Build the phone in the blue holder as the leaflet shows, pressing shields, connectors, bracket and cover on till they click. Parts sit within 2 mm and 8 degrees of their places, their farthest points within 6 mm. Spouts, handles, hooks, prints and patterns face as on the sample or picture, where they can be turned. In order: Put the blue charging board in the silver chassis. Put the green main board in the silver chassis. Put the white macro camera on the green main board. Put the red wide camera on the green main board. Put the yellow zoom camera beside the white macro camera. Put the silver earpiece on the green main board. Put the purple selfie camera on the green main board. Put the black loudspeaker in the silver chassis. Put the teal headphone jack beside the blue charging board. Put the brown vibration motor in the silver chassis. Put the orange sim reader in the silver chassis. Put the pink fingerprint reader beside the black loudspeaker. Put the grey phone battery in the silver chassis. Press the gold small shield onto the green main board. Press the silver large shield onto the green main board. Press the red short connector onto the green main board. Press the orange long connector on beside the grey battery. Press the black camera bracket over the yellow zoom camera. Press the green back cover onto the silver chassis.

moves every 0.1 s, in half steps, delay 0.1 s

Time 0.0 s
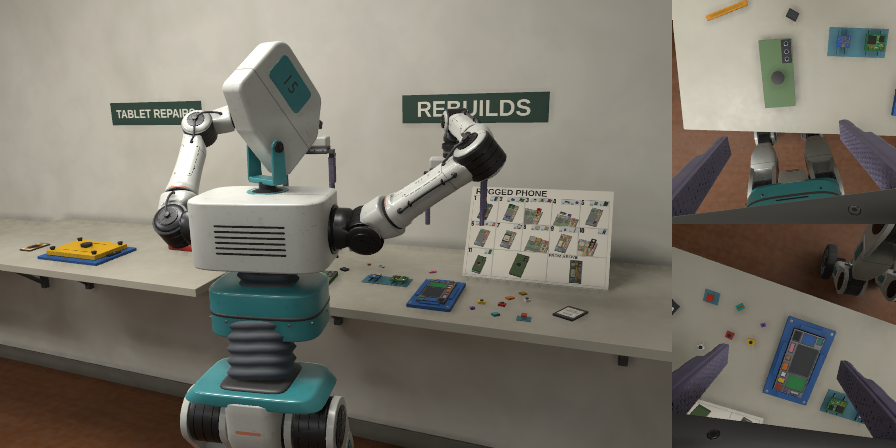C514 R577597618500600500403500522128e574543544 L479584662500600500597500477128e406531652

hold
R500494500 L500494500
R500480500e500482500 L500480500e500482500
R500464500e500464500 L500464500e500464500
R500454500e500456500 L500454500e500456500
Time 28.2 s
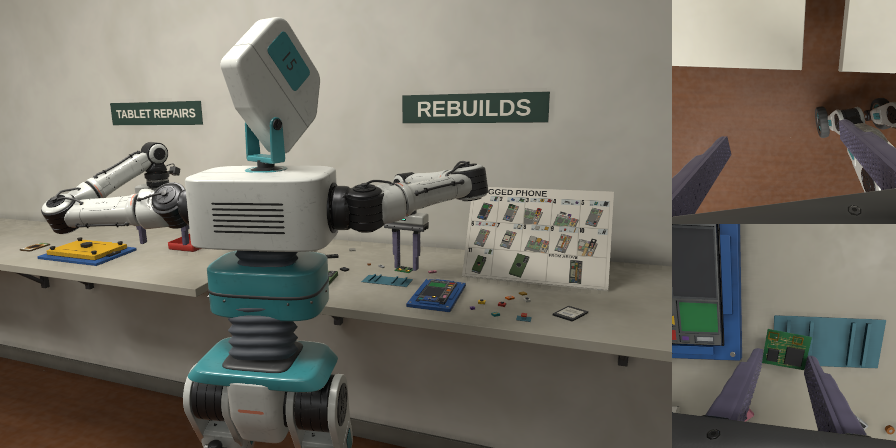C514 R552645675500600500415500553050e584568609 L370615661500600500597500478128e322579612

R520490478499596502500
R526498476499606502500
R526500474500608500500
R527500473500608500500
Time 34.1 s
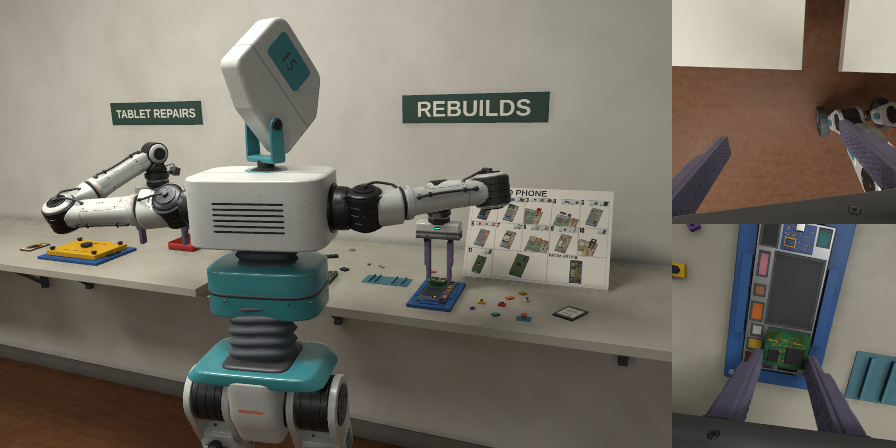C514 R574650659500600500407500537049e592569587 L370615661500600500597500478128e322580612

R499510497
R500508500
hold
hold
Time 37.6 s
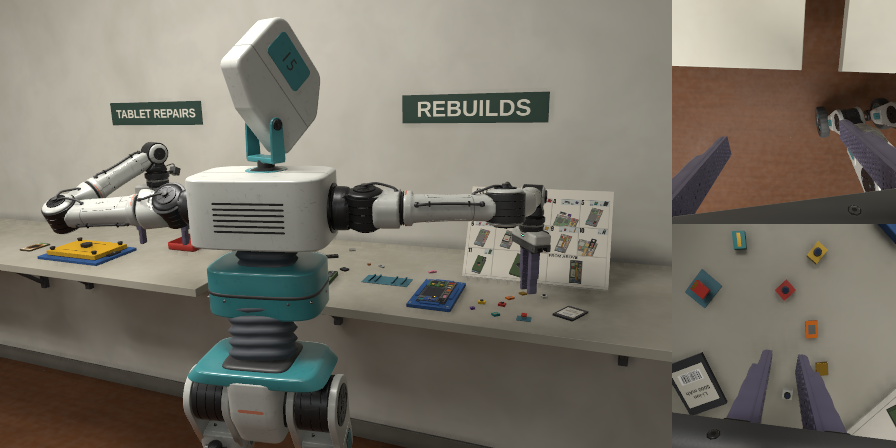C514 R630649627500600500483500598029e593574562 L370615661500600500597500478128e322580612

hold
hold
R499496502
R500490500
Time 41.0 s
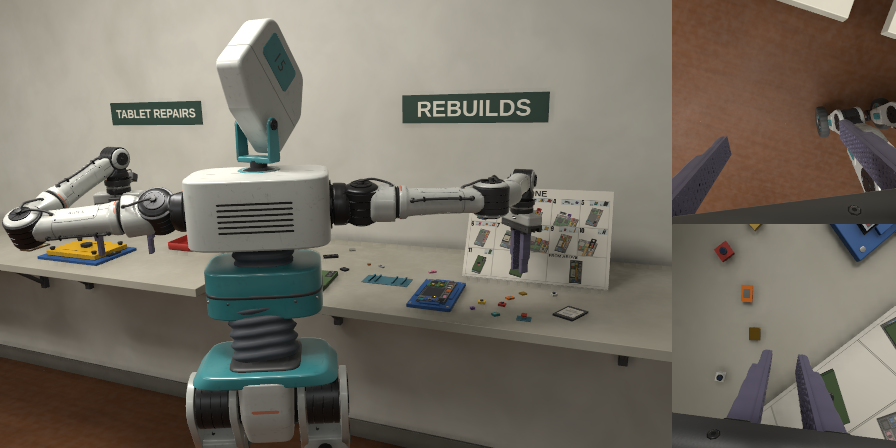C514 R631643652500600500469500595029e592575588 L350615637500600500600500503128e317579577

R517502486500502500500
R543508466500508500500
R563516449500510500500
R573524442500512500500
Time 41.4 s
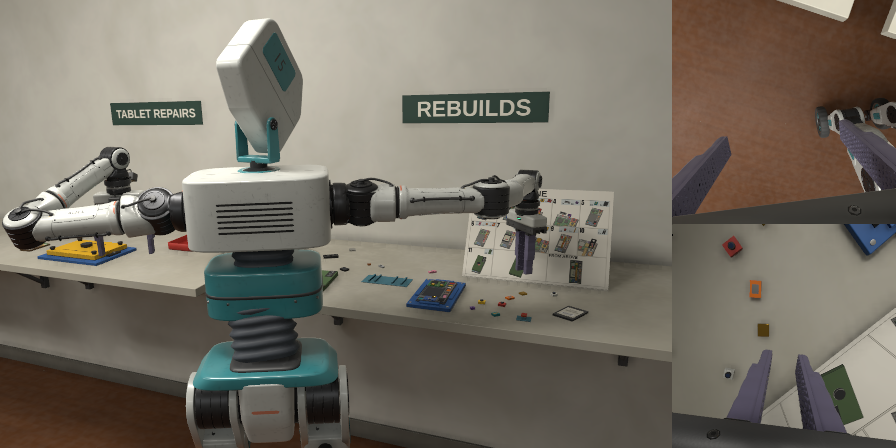C514 R636644649500600500472500596029e592575588 L350615637500600500600500503128e317579577

R570528443499512497500
R549522462
R526512481501504498500
R512504492
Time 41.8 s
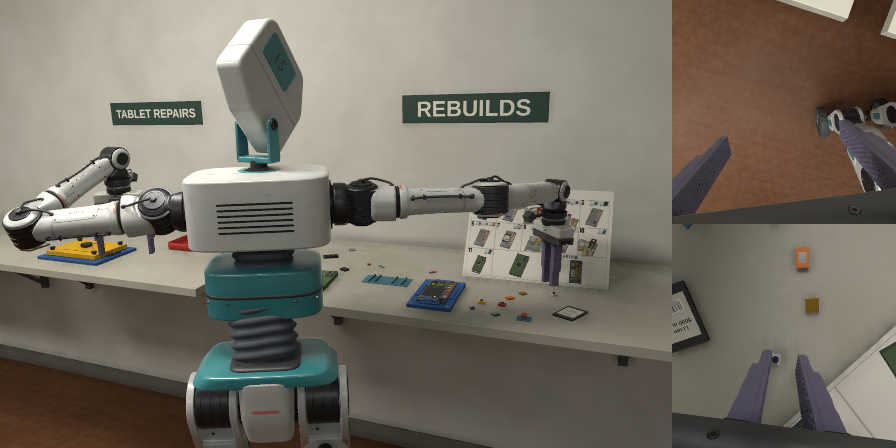C514 R650649637500600500479500598029e592575590 L350615637500600500600500503128e317580577

hold
hold
hold
R500500500500500500484
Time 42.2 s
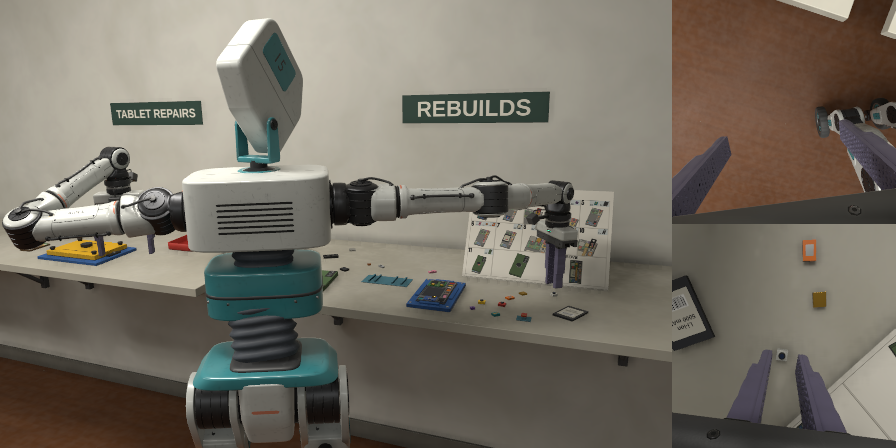C514 R651649637500600500480500598029e592575590 L350615637500600500600500503128e317580577

hold
hold
hold
R500508500
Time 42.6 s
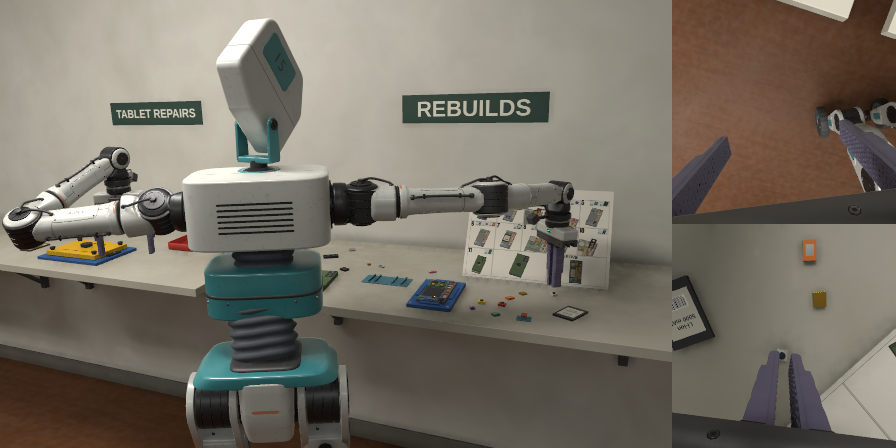C514 R651649636500600500480500598013e592575590 L350615637500600500600500503128e317579577

R501522498
R503528499
R503524499
R501516498
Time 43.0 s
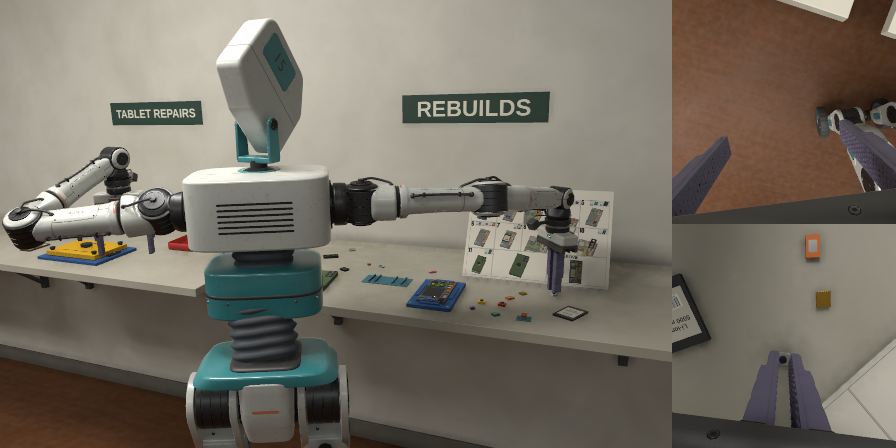C514 R652654636500600500480500598013e592575591 L350615637500600500600500503128e317579577

R501508498
R500504500
R500504500
hold
R500504500499500502494
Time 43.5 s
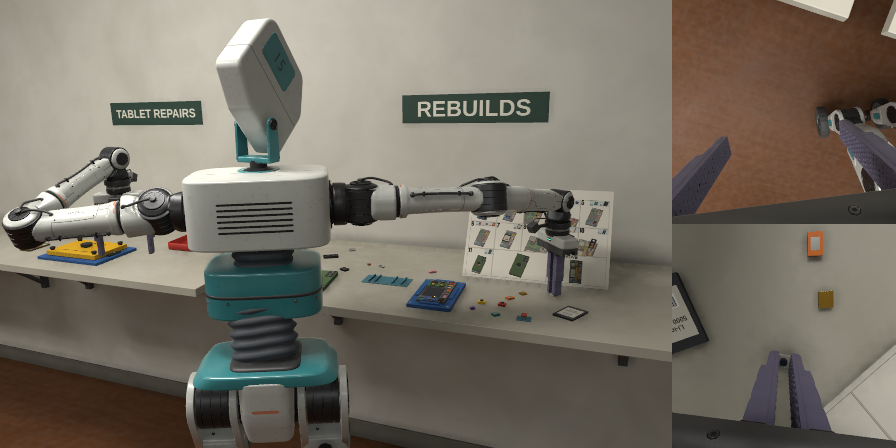C514 R652655636500600501480500598013e592575592 L350615637500600500600500503128e317579577

hold
hold
hold
hold
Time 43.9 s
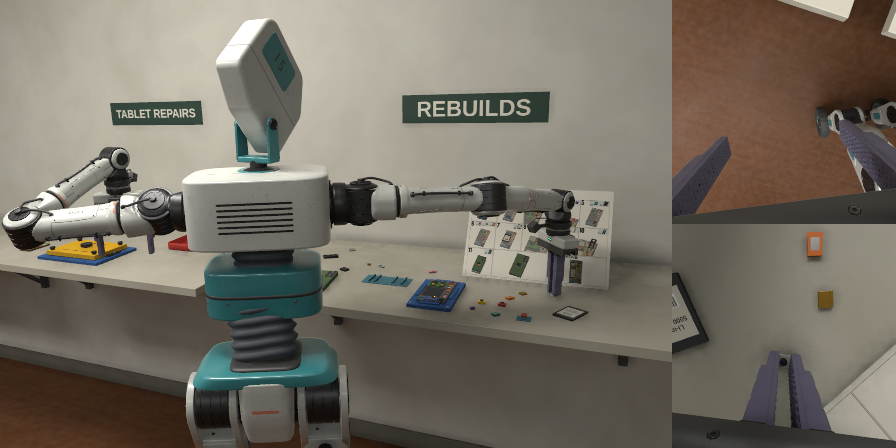C514 R652655636500600500480500598013e592575593 L350615637500600500600500503128e317579577

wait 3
R500498500
R500490500
R500472500
R494458499500502500500
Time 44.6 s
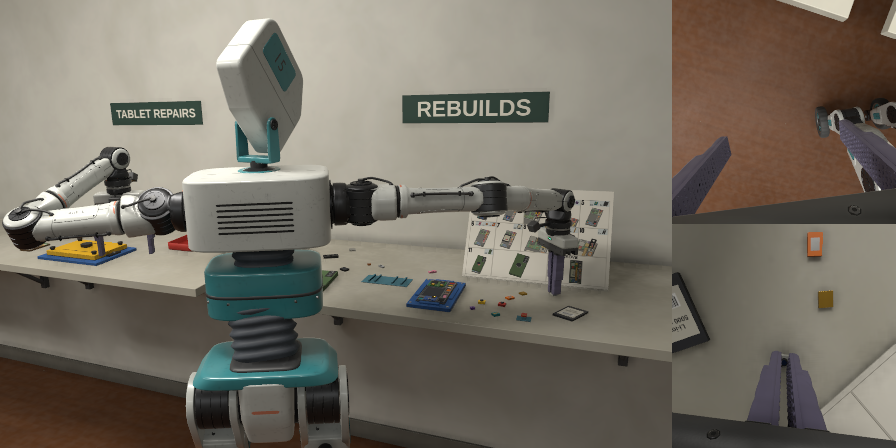C514 R652654636500600500480500598008e592575592 L350615637500600500600500503128e317580577

R477456503500506500500
R457460508500512500500
R431472514498520499500
R405484518500524500500e495512441
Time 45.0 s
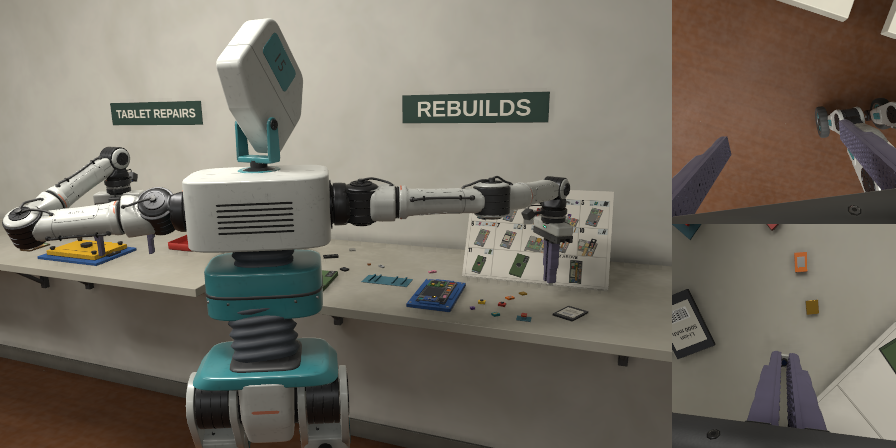C514 R647645637500600500485500599008e592575585 L350615637500600500600500503128e317579577

R386494521500526500500e492518442
R373500521499528502500
R366502523501528503500
R366502523501528503500
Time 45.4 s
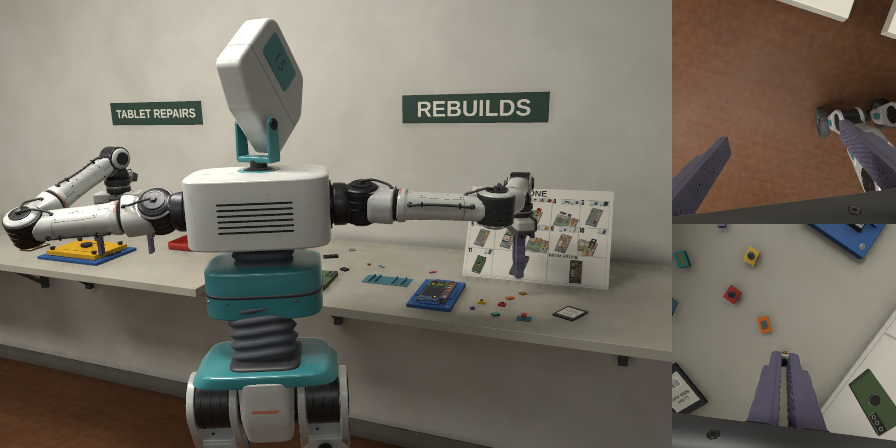C514 R623643641501600500504500600008e591577573 L350615637500600500600500503128e317579577

R366504523500530504500
R368508523500530504500e502500512
R382514521500528504500e503504519
R401520516500524504500e504498521
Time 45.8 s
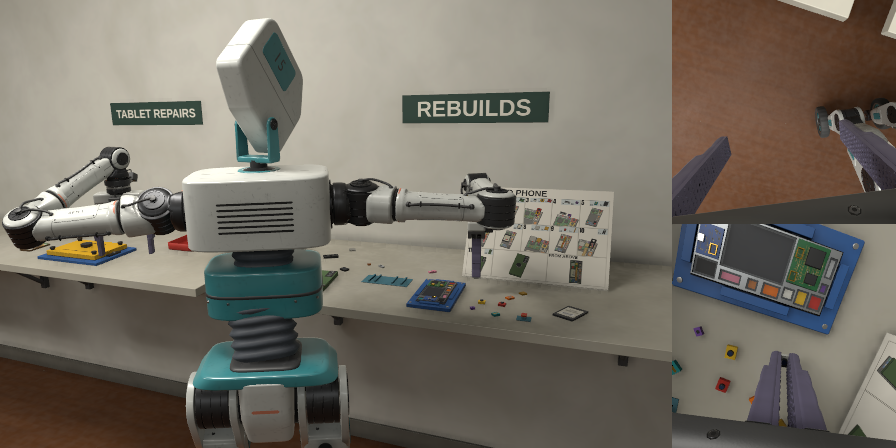C514 R598643645501600500524500597008e591577571 L350615637500600500600500503128e317579577

R434520513501516503500e503498519
R465514506499510502500
R486506503
hold
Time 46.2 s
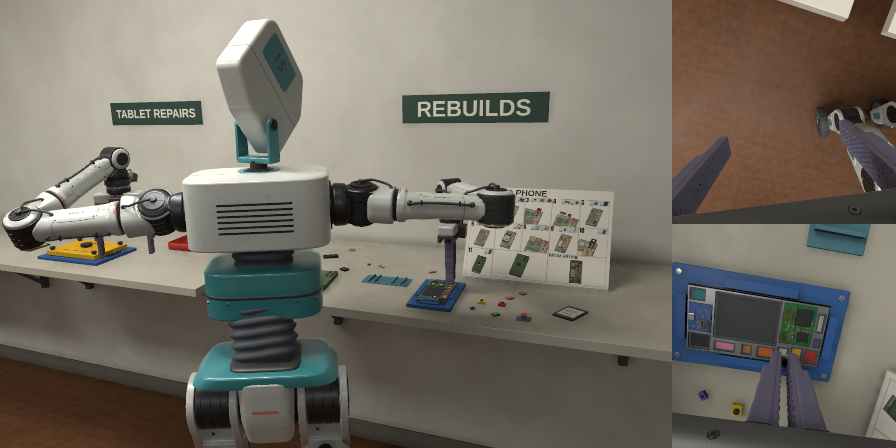C514 R580647649501600500539500592008e591577575 L350615637500600500600500503128e317580577

hold
hold
R501510498
R501518498
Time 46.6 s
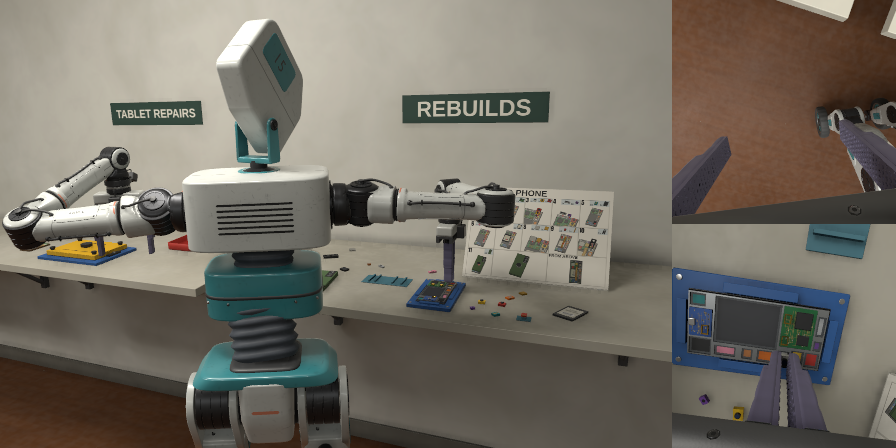C514 R579648649500600500539500592008e591577575 L350615637500600500600500503128e317580577

R503518499
R503512499
R501510498500502500500
R501508498
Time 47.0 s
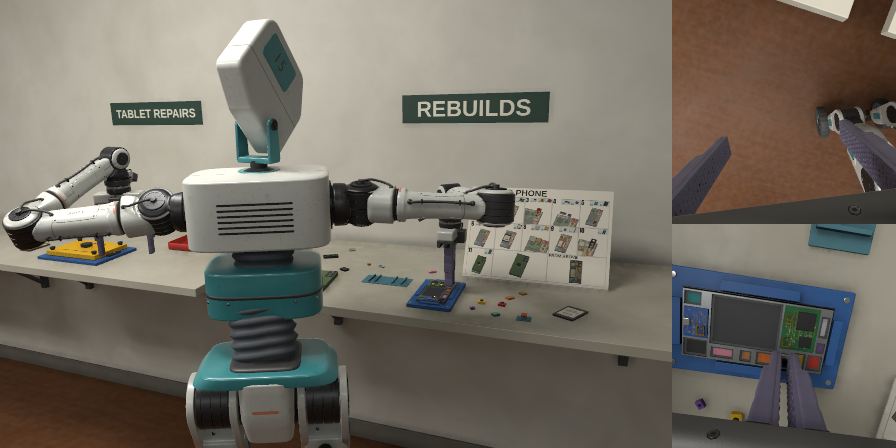C514 R580651648500600500539500592008e591577575 L350615637500600500600500503128e317580577

hold
hold
R500502500
R500500500500500500505
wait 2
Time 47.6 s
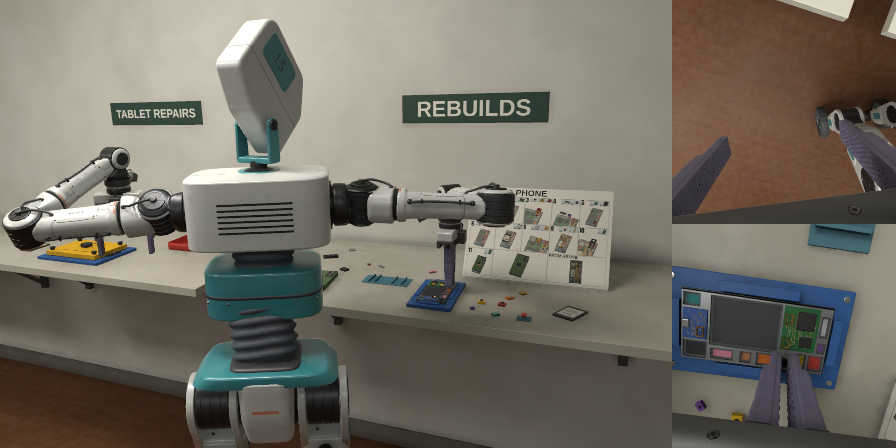C514 R580651648500600500540500592009e591577574 L350615637500600500600500503128e317580577

hold
R500498500
R500494500
R500488500
R500476500
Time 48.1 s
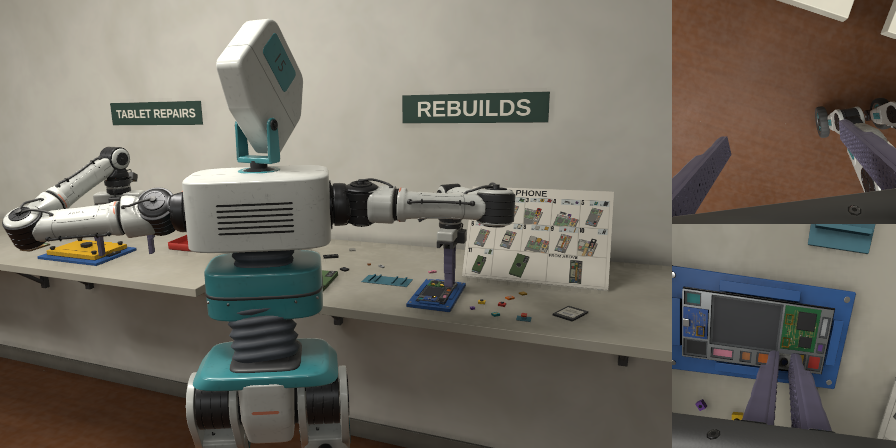C514 R580651648500600500540500592013e591577574 L350615637500600500600500503128e317580577

R503468497500504500500
R514470487500520500500
R532478472500538500508
R556488452500560500500e487514449
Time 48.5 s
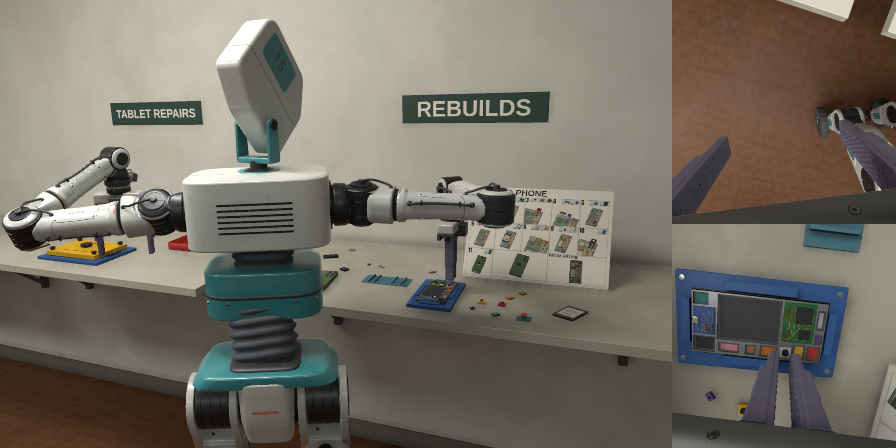C514 R581645647500600500546500589013e591577572 L350615637500600500600500503128e317580577

R574498434500576500515e481518437
R585508424500584500500e477516433
R589516421500584500500
R578522431500580500500
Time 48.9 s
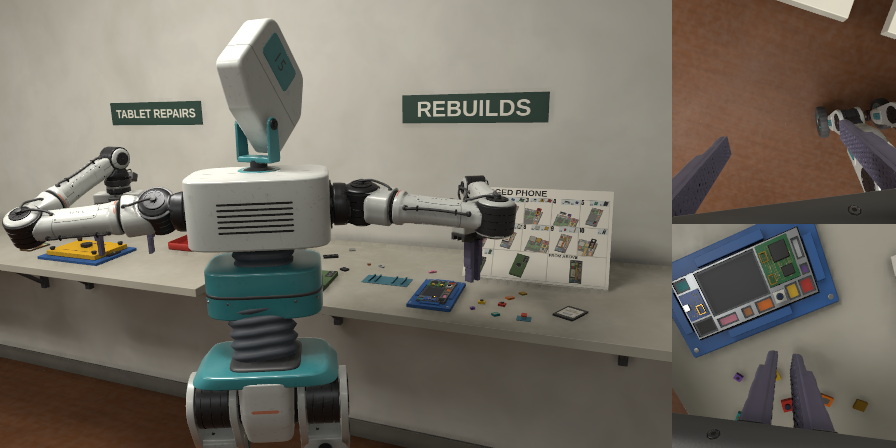C514 R593644636500600500580500560016e587580559 L350615637500600500600500503128e317579577

R563526445498570499500
R541522465498546499500e492504483
R521512483501524498500e495506491
R507504494501510498500e497508497
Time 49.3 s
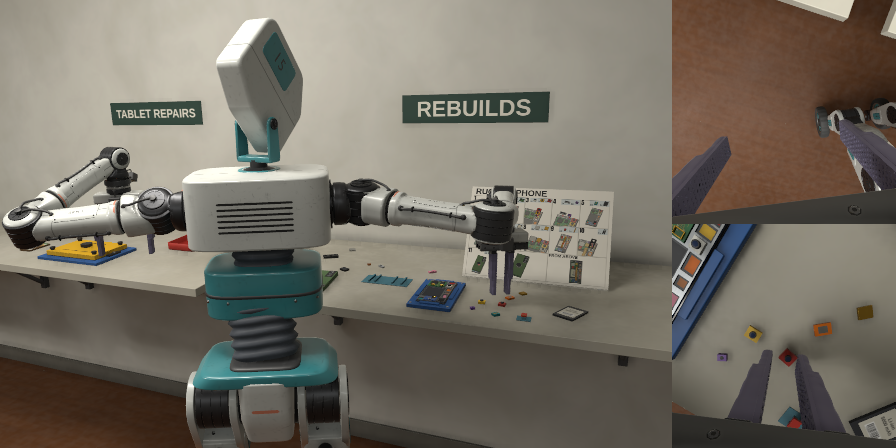C514 R610649622499600500600501505028e584580551 L350615637500600500600500503128e317579577

Re500500500
hold
R500500500
R500500500500498500500
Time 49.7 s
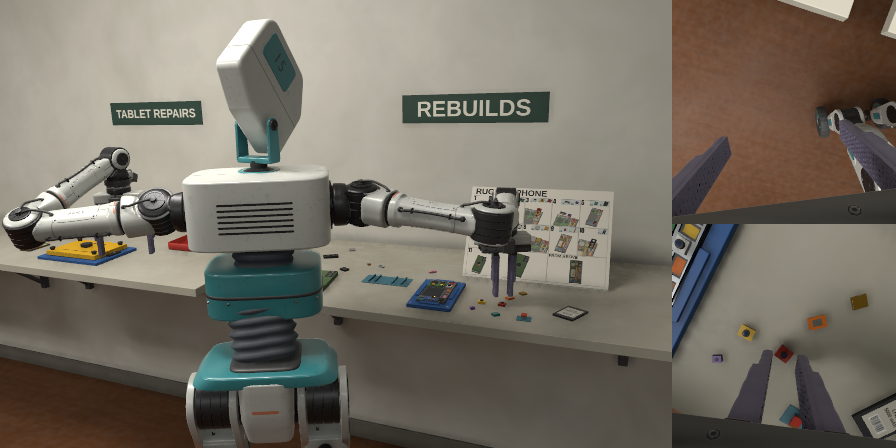C514 R611650621500600500600500500028e583581551 L350615637500600500600500503128e317580577

R500500500500488500500
R499500502500474500500
R501500503500448500500e502502505
R501500503500430500500
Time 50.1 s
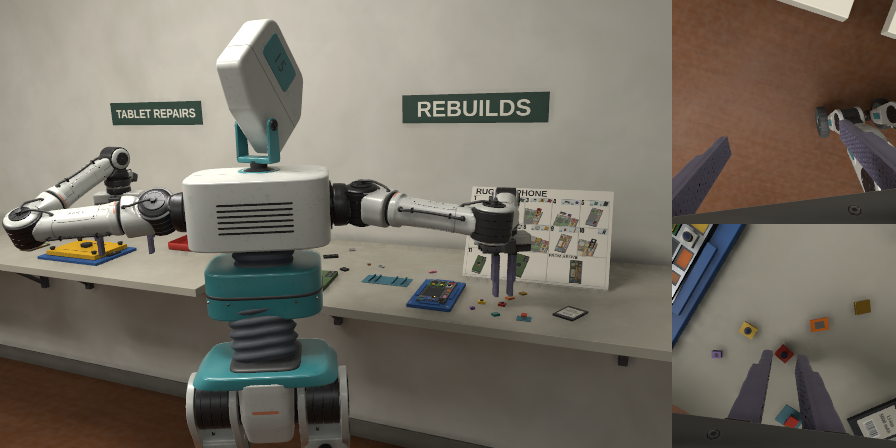C514 R611650621500600500600500510028e583580551 L350615637500600500600500503128e317580577

R499500502500440500500
R500500500500462500500
R500500500500482500500
R500500500
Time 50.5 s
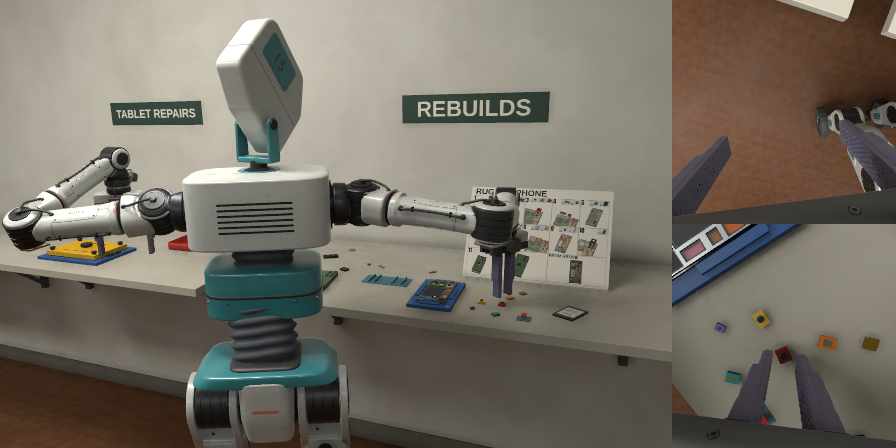C514 R611650621500600500587500550028e583580551 L350615637500600500600500503128e317579577

hold
hold
R500500500500512500500
R500500500500528500500e500504500
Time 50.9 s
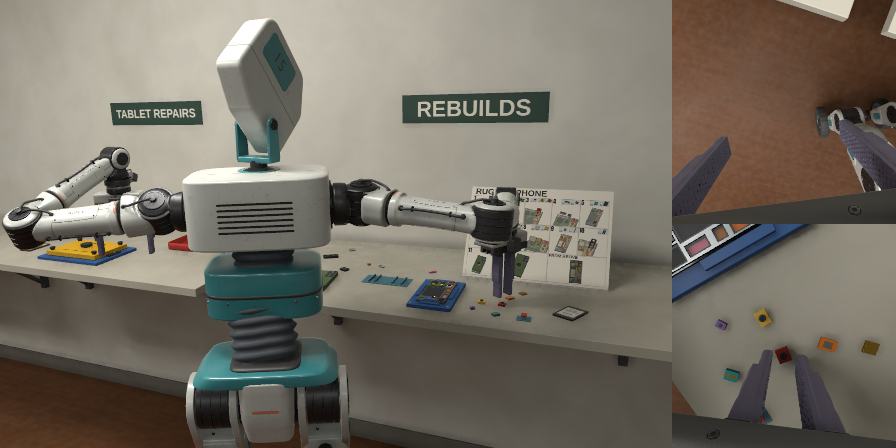C514 R611650621500600500586500551028e584580551 L350615637500600500600500503128e317580577

R500500500500552500500
R500500500500568500500e498510499
R500500500500558500500
R500500500500538500500
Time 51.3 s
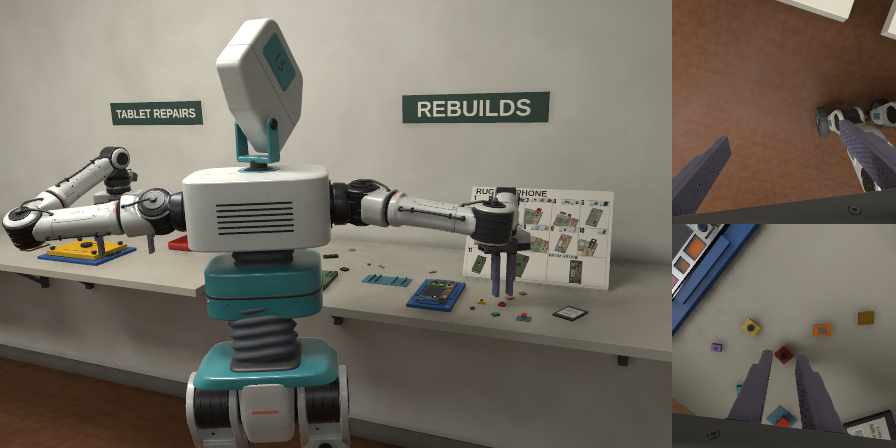C514 R611649621500600500599500513028e583581551 L350615637500600500600500503128e317579577

hold
R500500500500504500500
hold
hold
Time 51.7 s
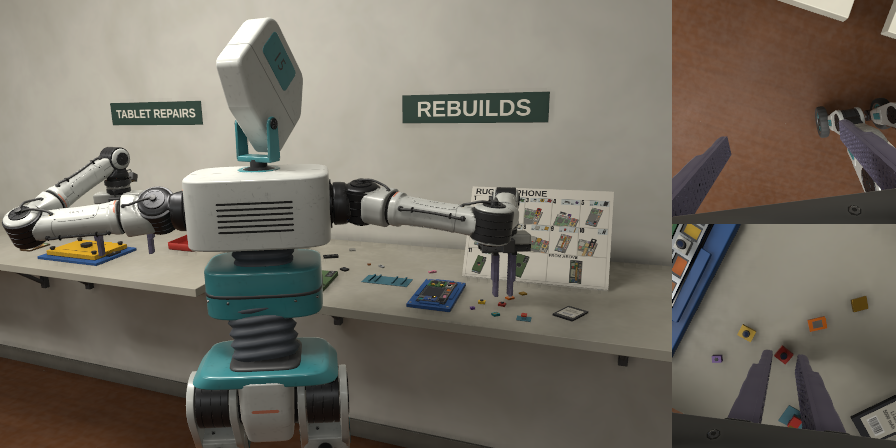C514 R611650621500600500600500501028e583581551 L350615637500600500600500503128e317579577

R500500500500500500485
hold
hold
hold
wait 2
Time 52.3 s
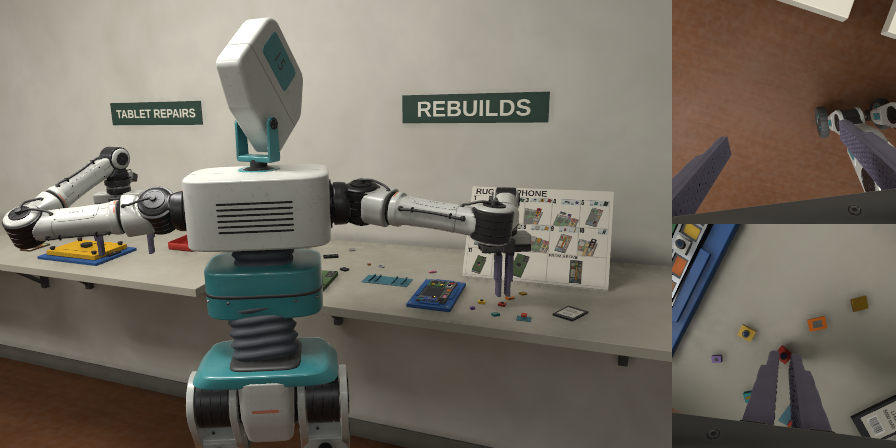C514 R611650621500600500600500501013e583581551 L350615637500600500600500503128e317579577

R500506500
R498520499
R500526500
R500524500
R500516500
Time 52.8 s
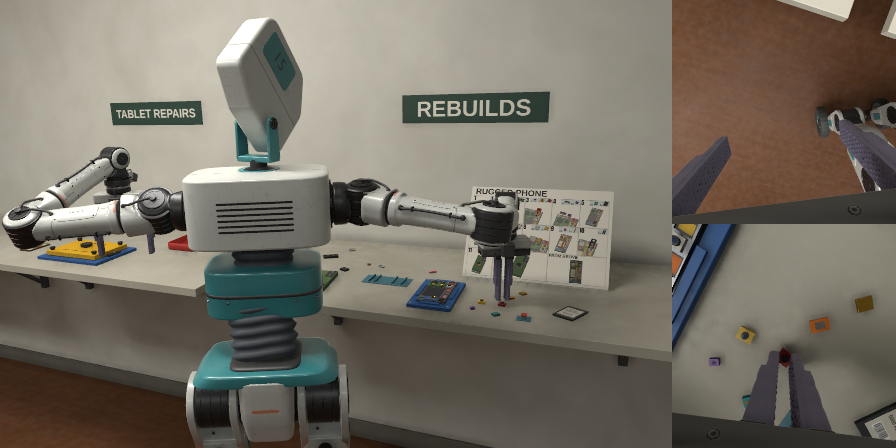C514 R611653621500600500600500501013e583581551 L350615637500600500600500503128e317579577

R498510499
R500506500
hold
hold
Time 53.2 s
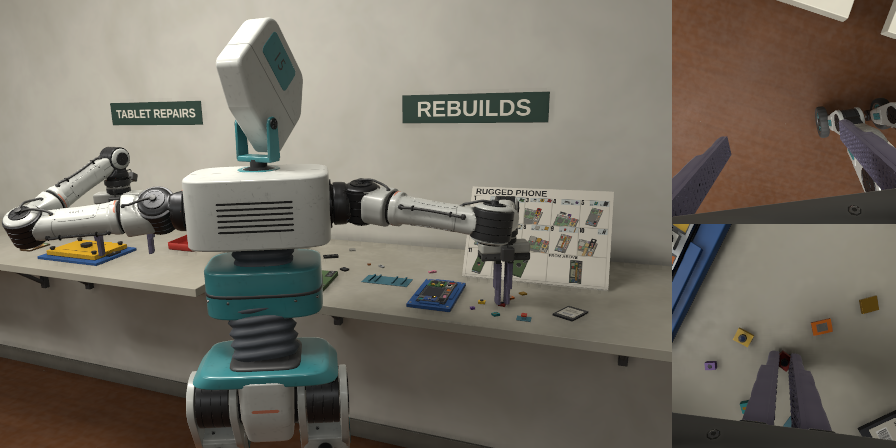C514 R610655621500600500600500501013e583581551 L350615637500600500600500503128e317579577

R500502500500500500494
hold
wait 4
R501498498
R500488500
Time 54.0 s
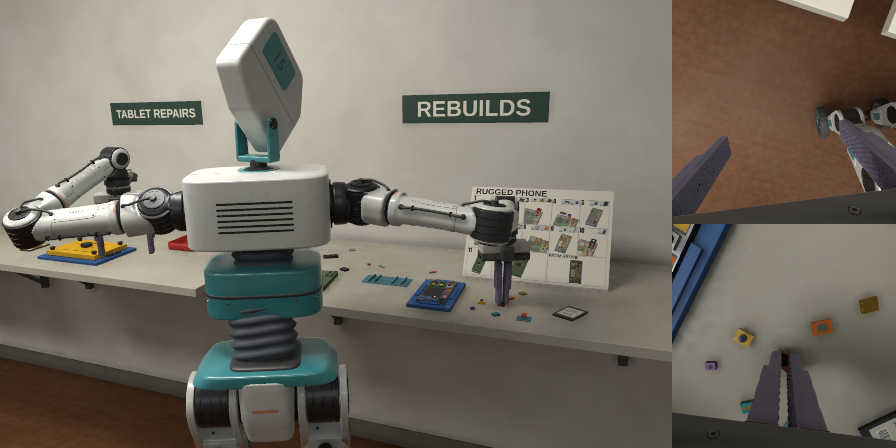C514 R610655621500600500600500501008e583581551 L350615637500600500600500503128e317579577

R499472502e500504500
R496460505e501504503
R487454516e506496511
R474458535500496500500e512492523
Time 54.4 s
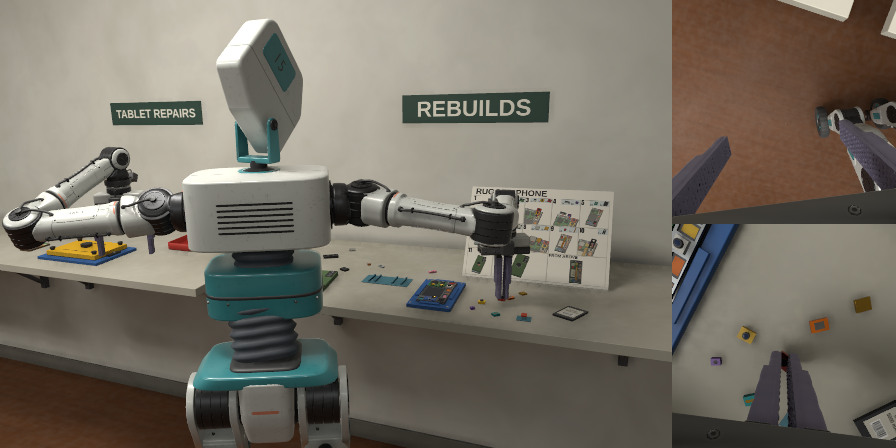C514 R610650621500600500600500501008e583581551 L350615637500600500600500503128e317580577

R453472563498494499500e521492546
R434486587500492500500e527494568
R424500600500492500500e529490584
R421506601500492500500e526486592
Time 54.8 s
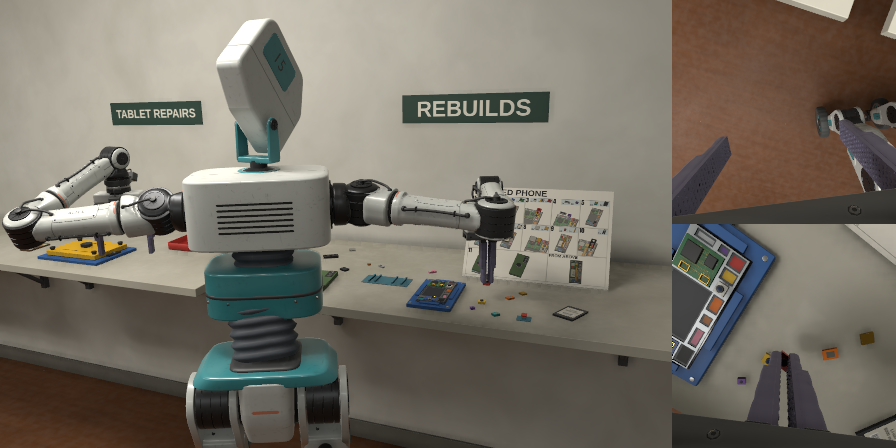C514 R602643632500600500600500504008e588579560 L350615637500600500600500503128e317579577

R429514589499492502500
R445520572501494503500
R467518547502496501500
R484510521
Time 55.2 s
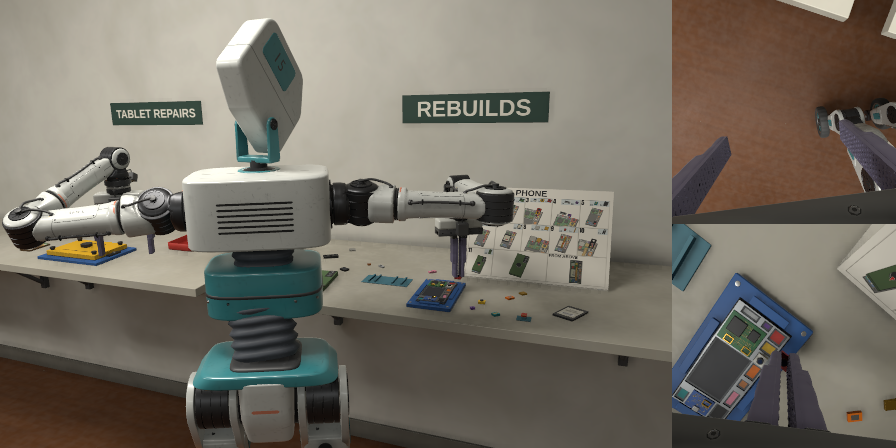C514 R585646654500600499599500511008e592576579 L350615637500600500600500503128e317579577

R494504508
hold
R500500500
hold
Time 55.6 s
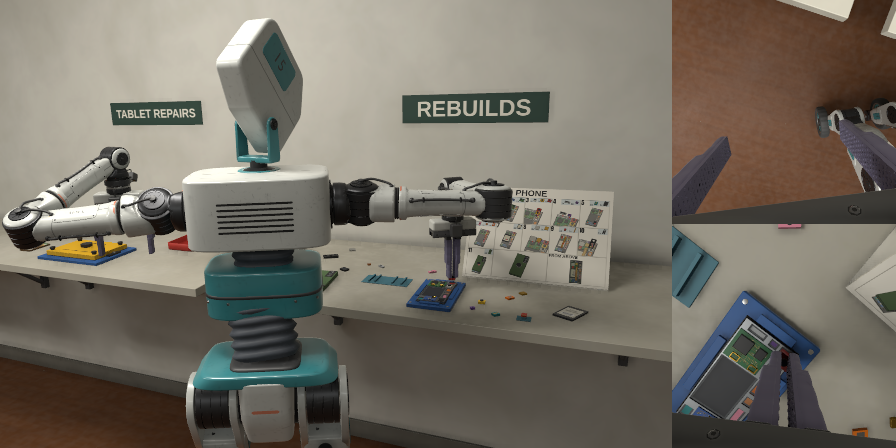C514 R583648657500600499599500511008e592576583 L350615637500600500600500503128e317579577

R500500500
R500508500
R501514498500498500500
R501516498
R501512498
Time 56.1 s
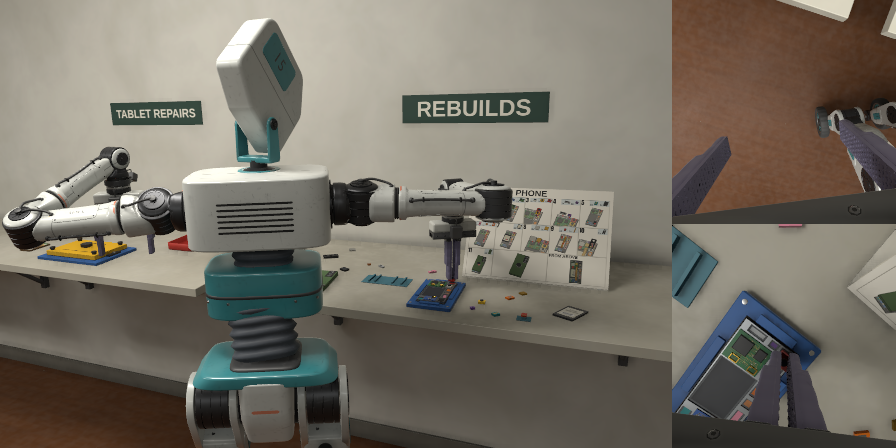C514 R583649657500600500599500512008e592576583 L350615637500600500600500503128e317579577

R500510500
R500508500
R500506500
hold
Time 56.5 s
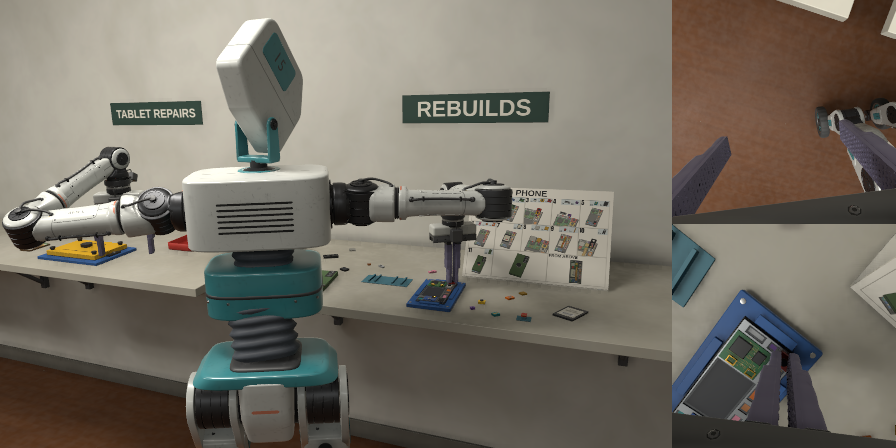C514 R583651656500600500599500512008e592576583 L350615637500600500600500503128e317579577

hold
R500502500
R500500500500500500505
hold
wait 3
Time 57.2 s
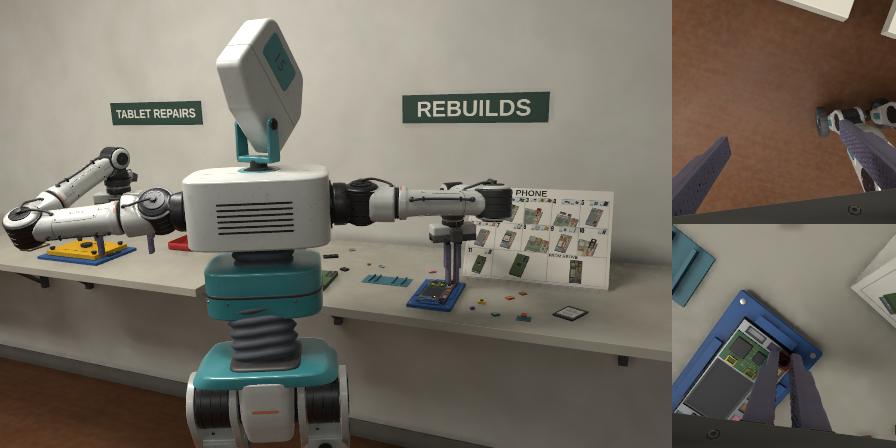C514 R583651657500600500599500512013e592576583 L350615637500600500600500503128e317579577

R500494500
R500488500
R501476498
R504466495500502500500
R512470477500510500500
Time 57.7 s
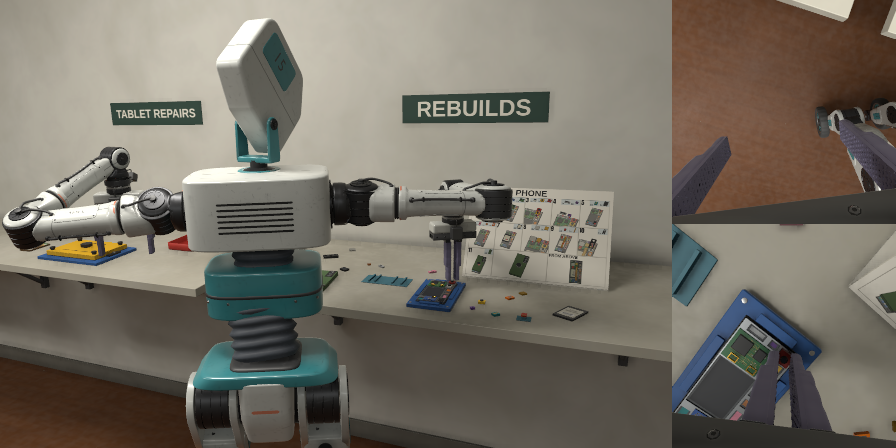C514 R583648656500600500599500512013e592576582 L350615637500600500600500503128e317579577

R522480455500522500515
R538496423500534500500e487520420
R552510400500542500500
R551522398500542500500
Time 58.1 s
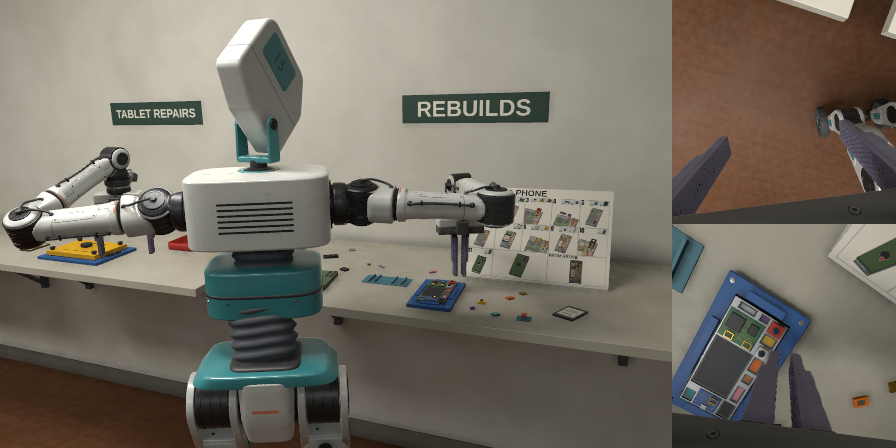C514 R588644646500600500600500496013e591578571 L350615637500600500600500503128e317579577

R545528411500538500500
R530522441500526500500e477510447
R515512470498514499500
R506504492
